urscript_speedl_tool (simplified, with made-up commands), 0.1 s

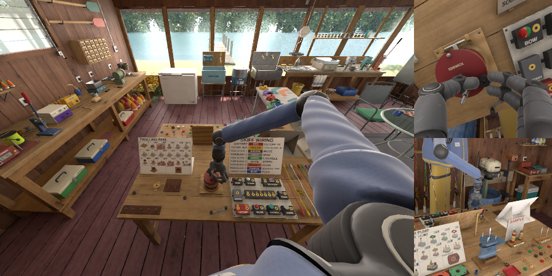R 69 831 564, 1 100 0, 87 -1 -48, 14, tips 0 -19 159, 15 17 160, -15 17 161. Base. Camera 934, 0 63 77, 100 0 0

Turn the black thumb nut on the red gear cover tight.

speedl(in_tool([0.000, 0.002, 0.007, -0.02, -0.01, 1.69]), a=5)
rq_move(237)
set_thumb([0.000, 0.000, 0.000])
set_index([0.000, 0.000, 0.000])
set_middle([0.000, -0.010, 0.001])
set_base([0.000, 0.000, 0.00])
